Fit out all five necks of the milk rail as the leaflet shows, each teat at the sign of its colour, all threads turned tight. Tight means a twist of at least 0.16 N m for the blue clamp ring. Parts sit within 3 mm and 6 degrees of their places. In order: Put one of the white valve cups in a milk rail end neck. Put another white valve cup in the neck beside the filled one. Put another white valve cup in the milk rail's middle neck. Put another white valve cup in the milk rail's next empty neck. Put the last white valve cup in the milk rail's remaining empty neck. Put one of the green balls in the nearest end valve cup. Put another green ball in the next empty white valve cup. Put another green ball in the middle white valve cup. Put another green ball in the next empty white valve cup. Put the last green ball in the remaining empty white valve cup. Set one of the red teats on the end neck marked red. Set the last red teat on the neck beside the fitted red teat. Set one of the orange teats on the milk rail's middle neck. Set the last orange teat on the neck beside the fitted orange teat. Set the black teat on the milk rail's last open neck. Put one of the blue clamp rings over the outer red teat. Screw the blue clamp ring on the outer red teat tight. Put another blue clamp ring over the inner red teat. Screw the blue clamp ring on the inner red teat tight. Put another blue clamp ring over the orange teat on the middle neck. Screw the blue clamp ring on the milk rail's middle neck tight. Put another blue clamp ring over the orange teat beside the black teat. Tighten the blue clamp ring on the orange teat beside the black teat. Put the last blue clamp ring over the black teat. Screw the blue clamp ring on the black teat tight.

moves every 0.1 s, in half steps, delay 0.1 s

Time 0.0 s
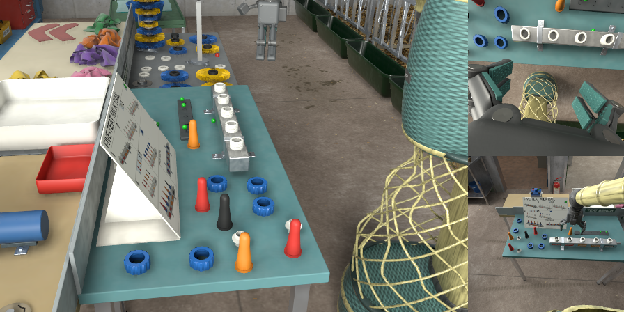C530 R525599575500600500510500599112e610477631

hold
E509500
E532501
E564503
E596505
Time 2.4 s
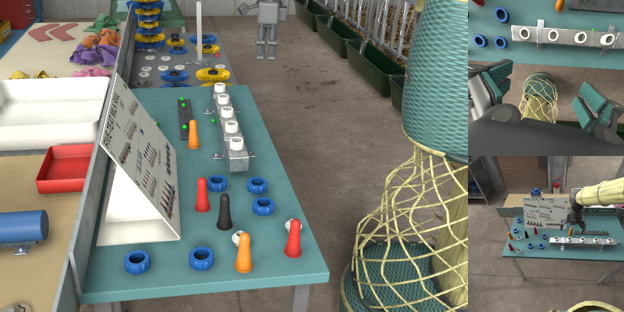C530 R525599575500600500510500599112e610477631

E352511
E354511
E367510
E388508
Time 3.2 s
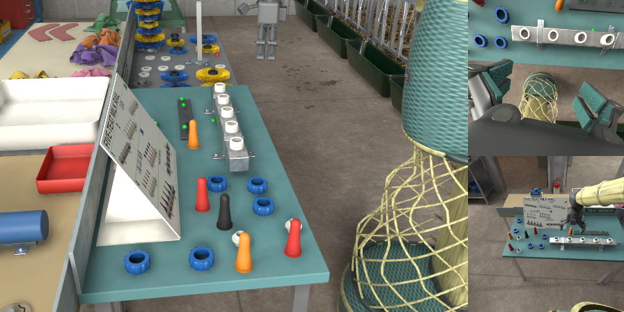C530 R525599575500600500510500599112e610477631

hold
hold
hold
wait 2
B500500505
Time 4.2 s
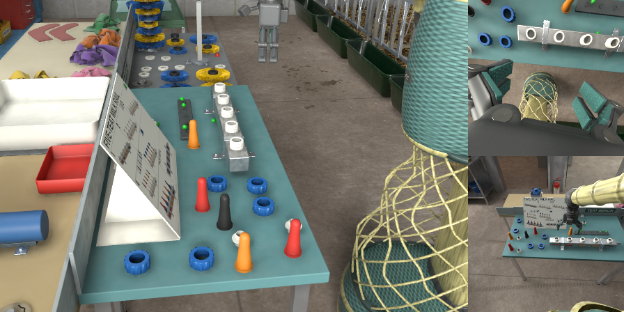C530 R526599566500600500504500600112e607477627

B500500542
R502500496 B500500549
B500500555
B500500561
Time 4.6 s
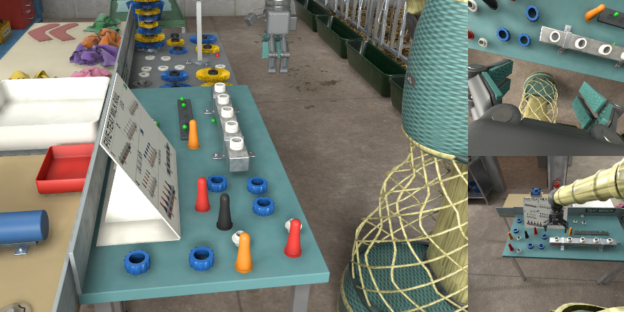C530 R530599542500600500490500599112e601478615

B500500566
B500500570
R500500498 B500500573
B500500577
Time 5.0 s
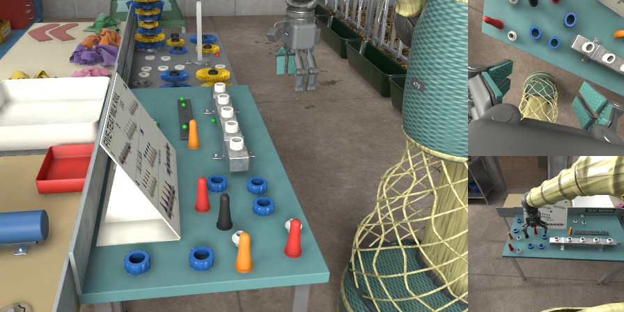C530 R542599510500600500469500595112e596478596

B500500579
B500500581
B500500582
B500500581
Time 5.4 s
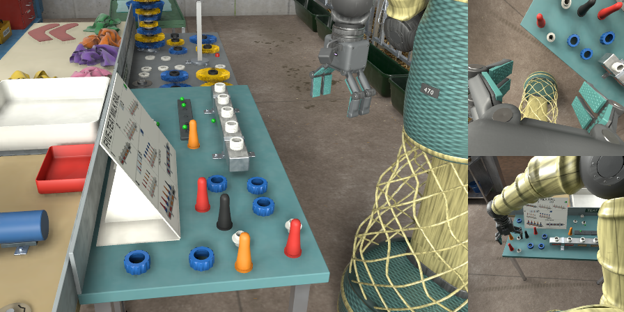C530 R565600477500600500446500584112e596478574

B500500581
B500500579
B500500577
B500500574
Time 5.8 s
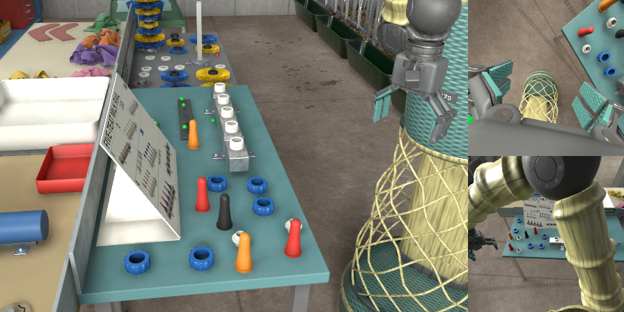C530 R594600451500600500427500569112e600478553

B500500571
B500500566
B500500561
B500500556
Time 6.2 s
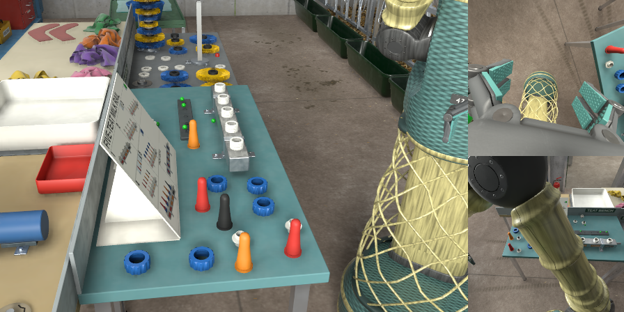C530 R623599435500600500415500552112e608478536

B500500550
B500500543
R498500501 B500500536
B500500528
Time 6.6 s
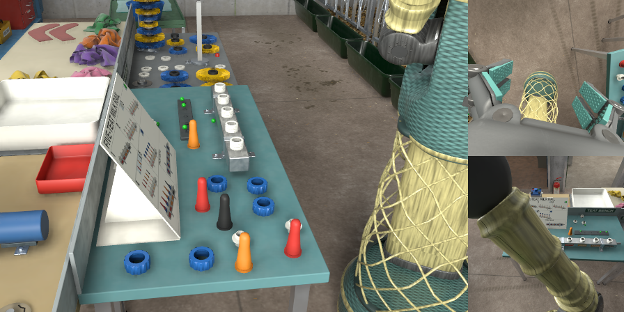C530 R644600428500600500408500540112e616478526

R498498501 B500500521
R498498501 B500500513
R496500502 B500500506
B505500501
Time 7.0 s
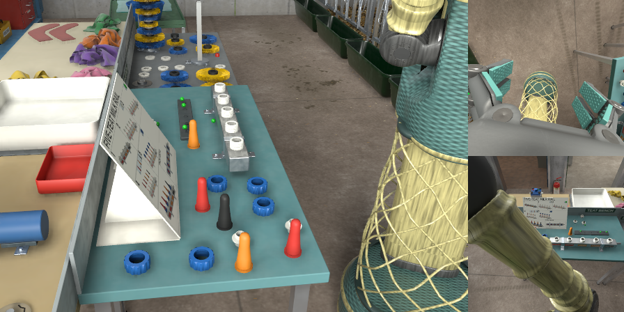C530 R650599427500600500407500536112e618477523

B516500499
R500502496 B528500499
B538500500
B547500500
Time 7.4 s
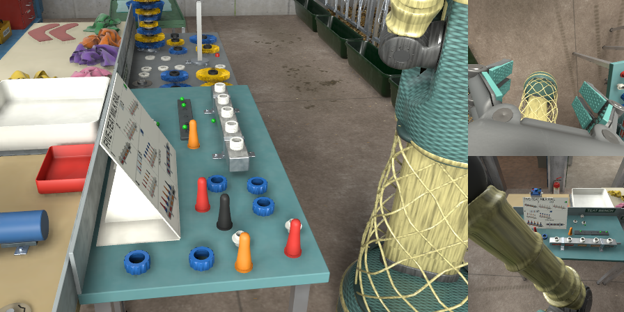C530 R646599416500600499407500536112e614477513

B554500500
B559500500
B562500499
B564500499
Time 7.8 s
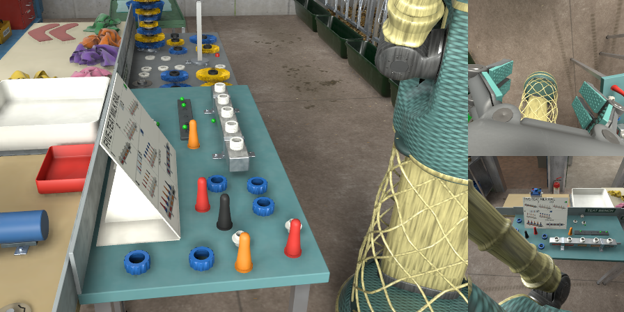C530 R637599392500600499407500536112e604477489

B562500500
B558500500
B551500500
B542500500
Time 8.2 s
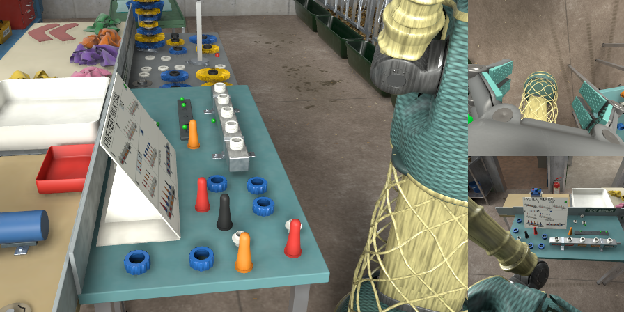C530 R627600368500600500407500536112e595478465

B532500500
B521500500
hold
B502500497
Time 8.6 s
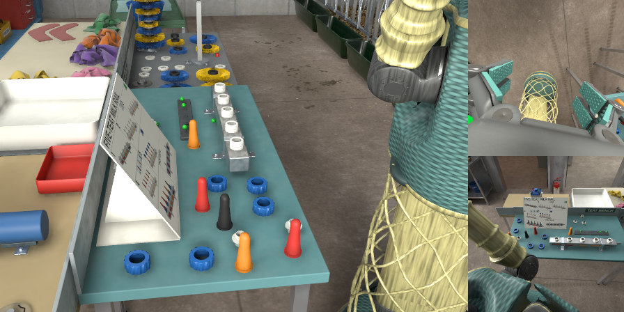C530 R624600359500600500407500536112e592478456

B500500489
B499500480
B499500472
R496498502 B500500465
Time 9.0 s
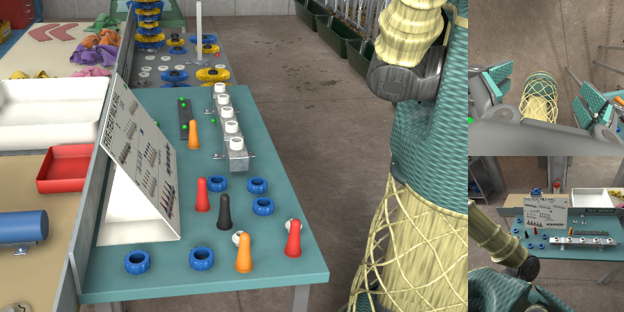C530 R615600362500600500409500541112e589478460

R499498503 B500500457
R498500501 B500500450
B500500444
B500500439
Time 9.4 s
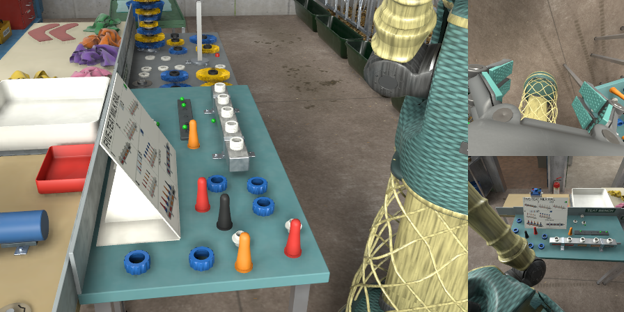C530 R592599370500600500416500555112e581477471

B500500434
B500500428
R499500501 B500500424
B500500422
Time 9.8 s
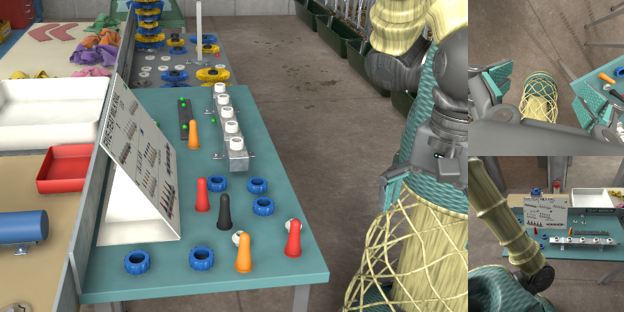C530 R562599388500600500430500571112e573477489

B500500421
B500500420
B500500419
B500500420
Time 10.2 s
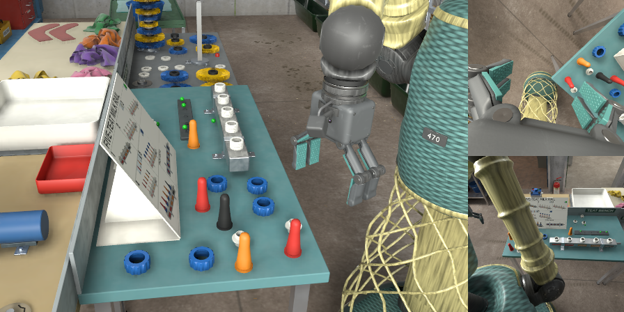C530 R534599416500600500450500586112e569477511

B500500421
B500500423
B500500427
B500500432
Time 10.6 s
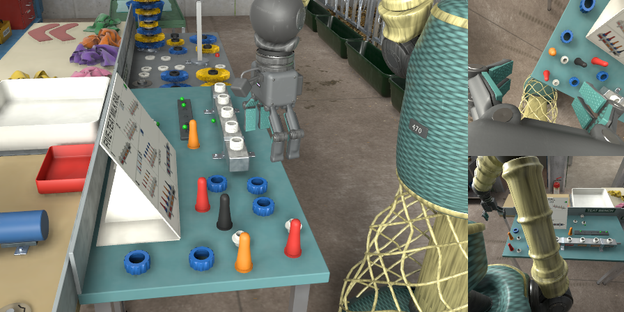C530 R514599448500600500471500596112e571477532

B500500437
R502500498 B500500442
B500500447
B500500455
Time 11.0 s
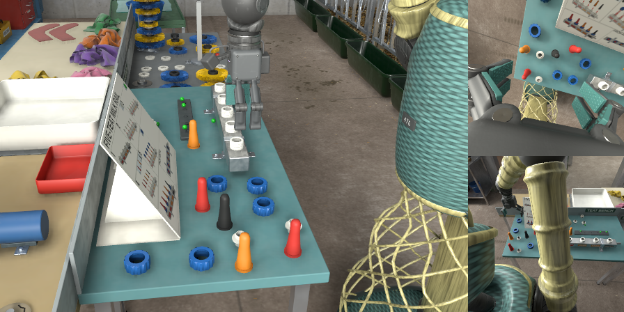C530 R504599475500600500489500599112e575477548

R500500498 B500500462
B500500470
B500500478
R500498498 B500500486
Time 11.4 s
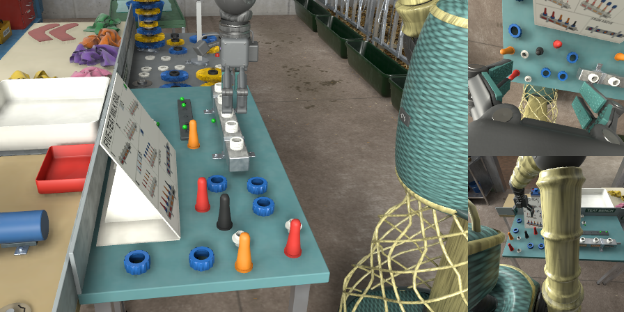C530 R501599491500600500500500600112e579477556

R502500496
R502500496
hold
hold
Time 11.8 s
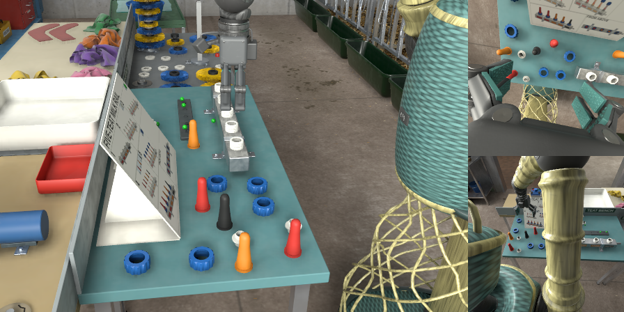C530 R501599491500600500500500600112e579477556

hold
hold
R502502498
R502506496e492504501
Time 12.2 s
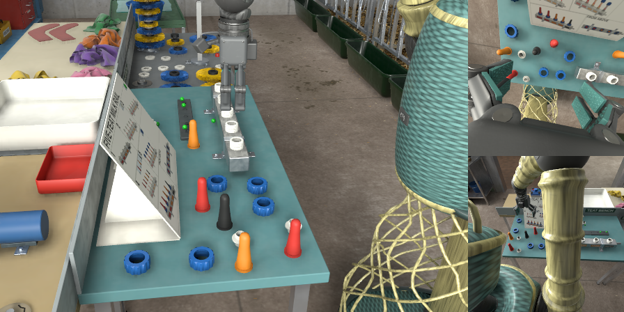C530 R501600491500600500500500600112e579477556

R503514492502498498500e480510504
R505522487504496496500e470516505
R506530481504494496500e464522505
R508536477504494498500e457526508
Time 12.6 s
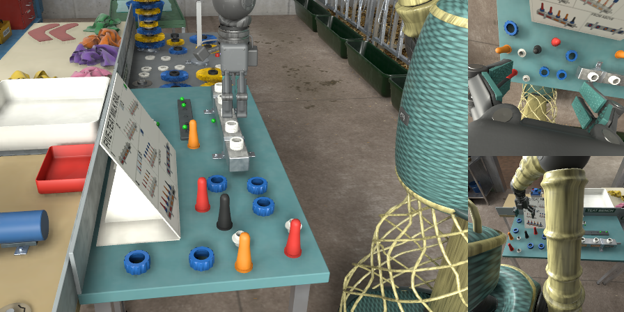C530 R502604488502600502497498600112e573481557

R510538473504494498500e451530511
R511542471504494496500e445536511
R511544469504494496500e441542513
R511544467502494498500e439546516
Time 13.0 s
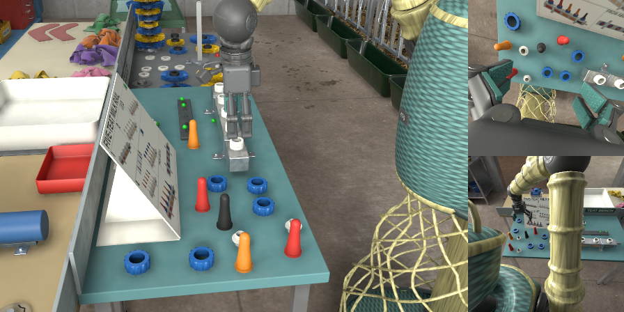C530 R505614482504600506493495600112e561489559

R511544465500494500500e437550516
R509542463500494500500e439554516
R508538461498494500500e439558516
R506534461496496502500e443556515
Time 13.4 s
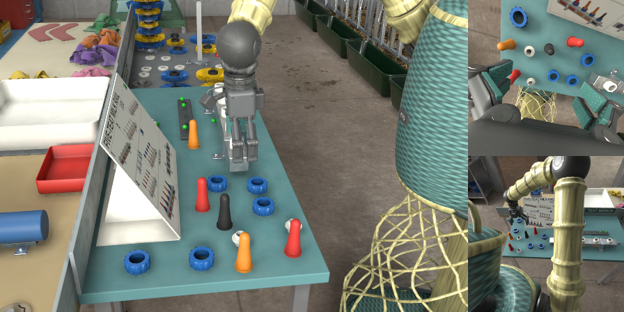C530 R507623474504600506488494599112e548501562

R505530463496498502500e447556515
R503528468496498502500e453556512
R501524470496498502500e457552514
R501518472494500503500e463546513
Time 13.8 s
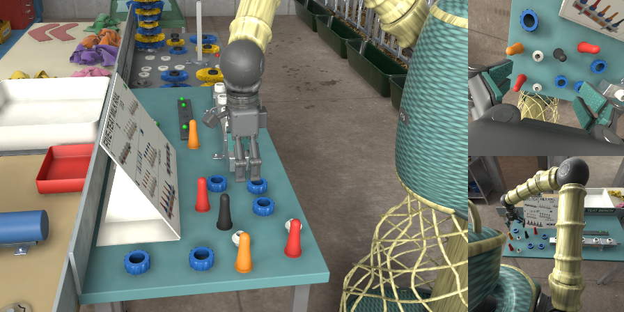C530 R507629466502600504486497599112e537513564

R502514476494500505500e471540511
R500512482e477534508
R501508486496500502500e484526505
R501506490e490516505
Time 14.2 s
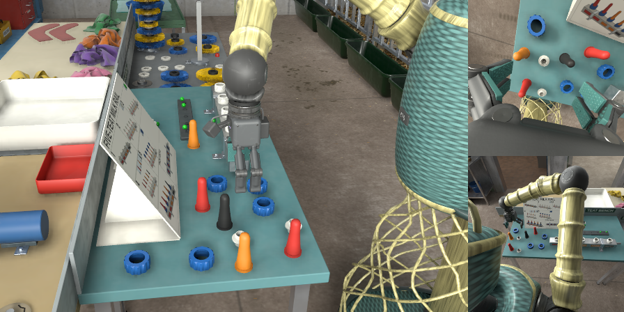C530 R507632462500600501486499599112e532520566

R500502496
hold
hold
R502484500500514500460
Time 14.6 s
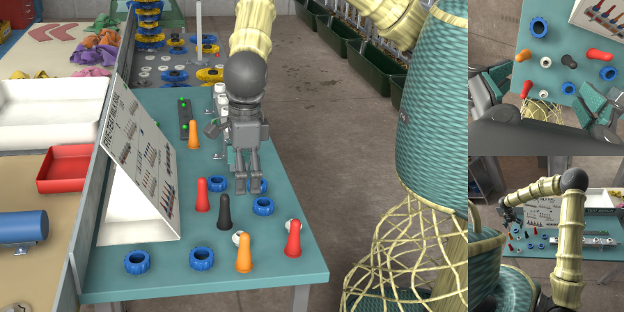C530 R507632461500600500486500599112e531521566

R502472500500530500460
R502488500500550500460e517474488
R502520500500566500463e514482475
R498564500500574500500e508492457
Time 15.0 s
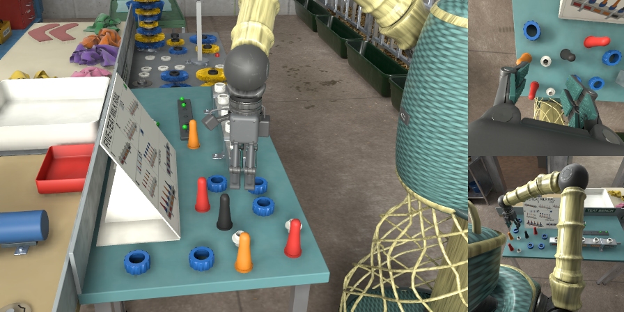C530 R507631461500600500523500597053e535516563

R500598500500574498500e501508442
R502608500500572498500e500514434
R502596500500568500500e502514436
R500568500500550502500e502512452
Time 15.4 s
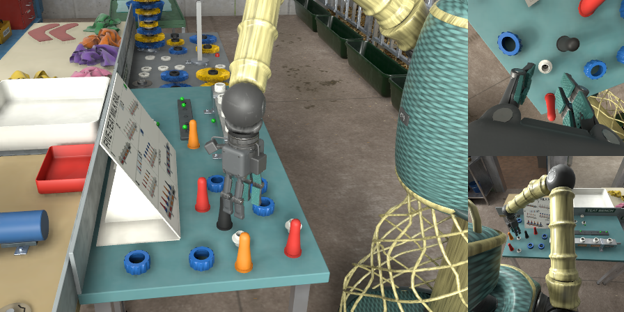C530 R507653461501600500571500571050e535518550

R502544500500530502500e499510468
R500522502e501504484
R500510500500502500500
R500502500
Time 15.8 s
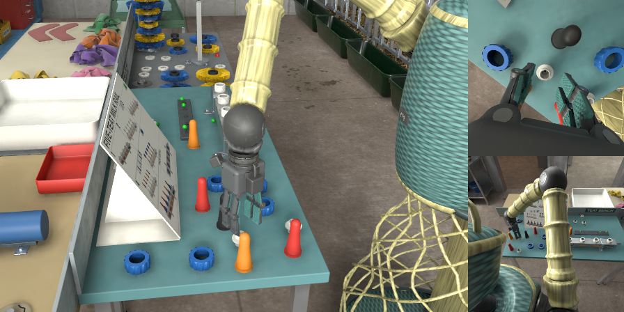C530 R507659461500600500580500561050e535520545

R500500500500500500500
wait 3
R498510500
R498522498
R498532498
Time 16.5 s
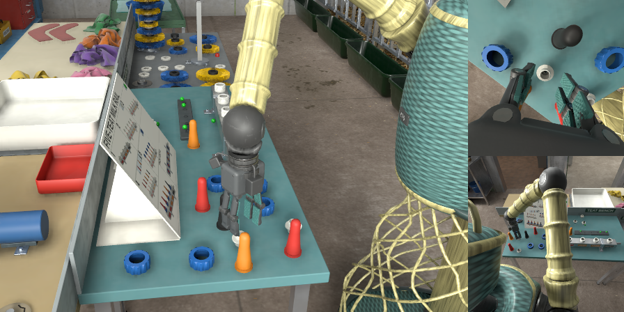C530 R507661461500600500580500561050e534521544

R500534498
R500524498e493514491
R500514500500500502467e496510496
Re498504498
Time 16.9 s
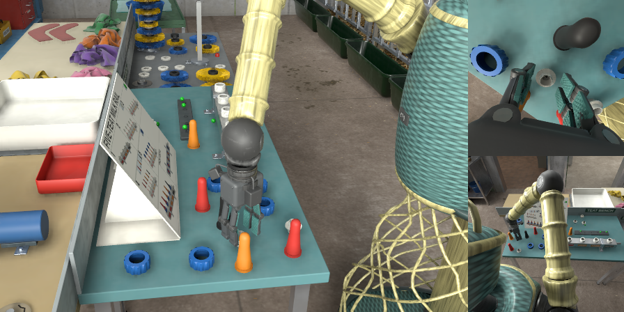C530 R507667461500600500580500561050e533525542

hold
hold
hold
hold
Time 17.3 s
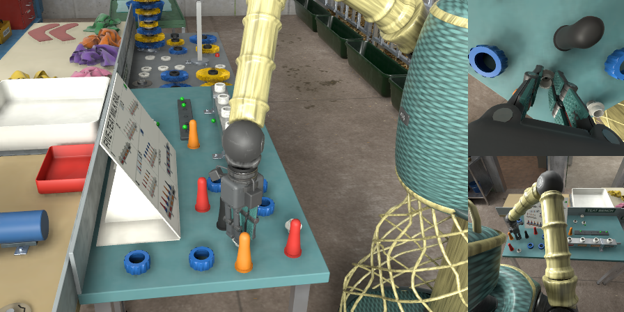C530 R507668461500600500580500561022e533525542

R500482500500498500494
R500460502
R499428512500492500500
R498404522500484500500e516456565
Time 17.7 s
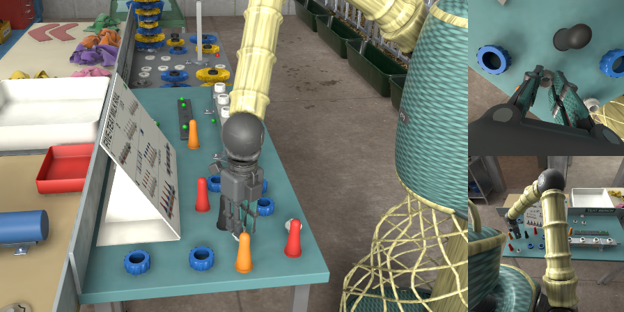C530 R506659462499600500578501563022e535519545

R496396543500476498500e514458589
R494402565500470498500e516460605
R492418587500466498500e513470619
R490434605502462500500e514480627
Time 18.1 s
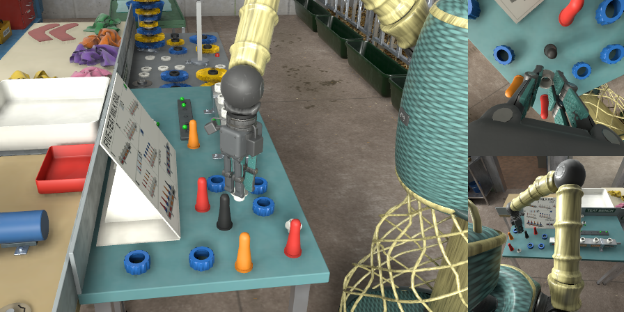C530 R505638476500600499562501578022e539510568

R487454616502460500500e514492629
R487472622502460498500e514502627
R487486624502460498500e516512627
R486492626502460500500e520518627
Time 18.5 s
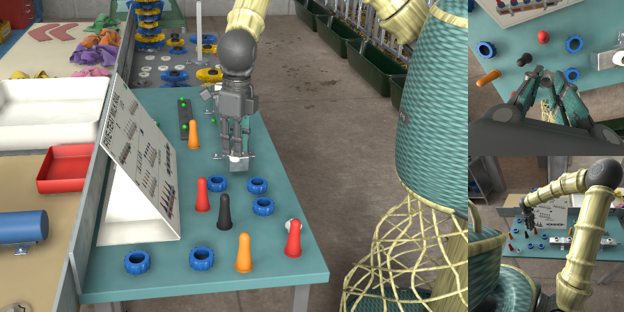C530 R502630502500600499535501594022e542510597

R486500628502462500500e523524622
R488506628502462500500e527528620
R488514626502462500500e531534616
R487520622502464500500e532538608
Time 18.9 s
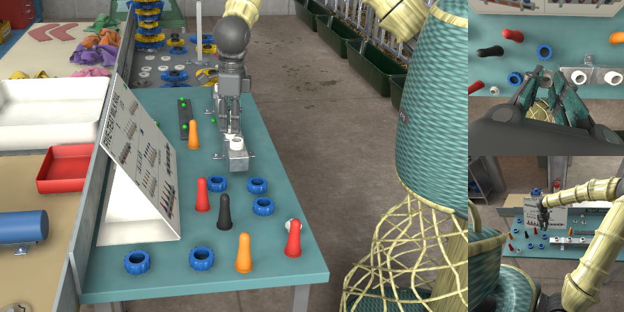C530 R499632533500600500503500600022e549517624

R489532603502470500500e524538586
R491540581502476500500e516536563
R494540549502484500500
R498532522500492500500
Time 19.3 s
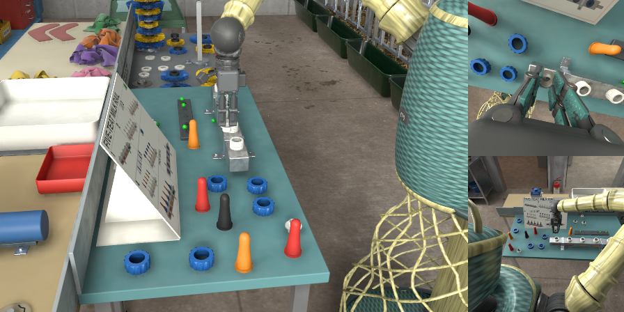C530 R498640549500600500488500599022e552525639

R501520506
R500510500
R500502500
hold
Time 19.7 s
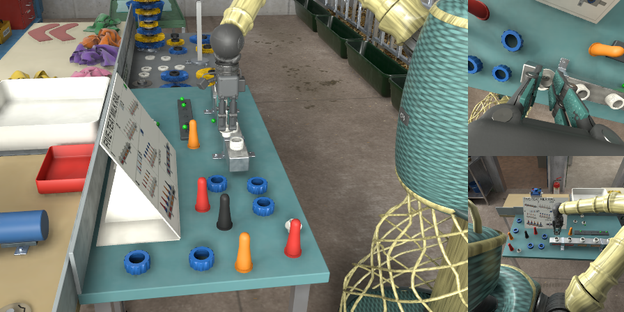C530 R498642549500600500487500599022e552526639

hold
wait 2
R516502501
R532502503
R534504503
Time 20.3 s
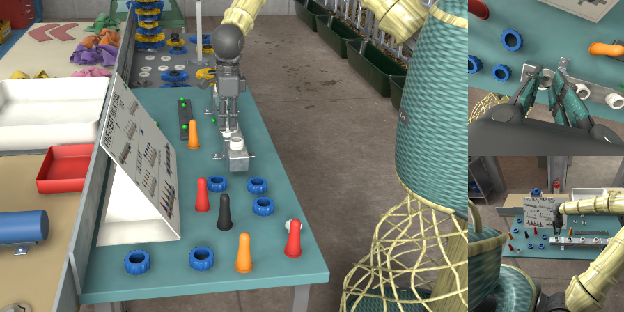C530 R500642549500600500487500599022e553525640

R530508501e505502508
R518514500e498506504
R506516501e496504498
R502516500e492508497
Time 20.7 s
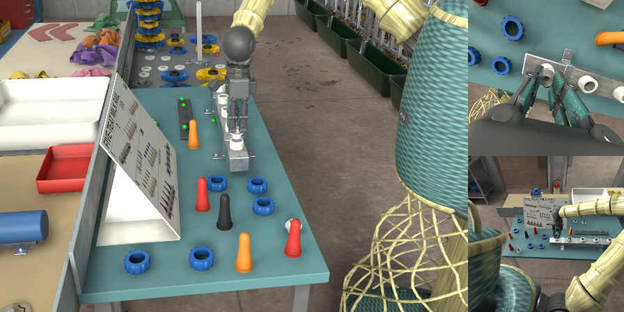C530 R505644550500600500487500599022e554525641

R500516498e492508497
R500518498e491508495
R500518500e491508495
R500516500e492508497
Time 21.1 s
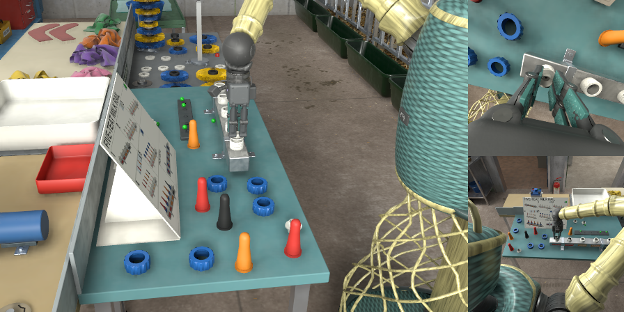C530 R505649550500600500487500599022e552527640

R500512500e494506497
Re498504498
hold
hold
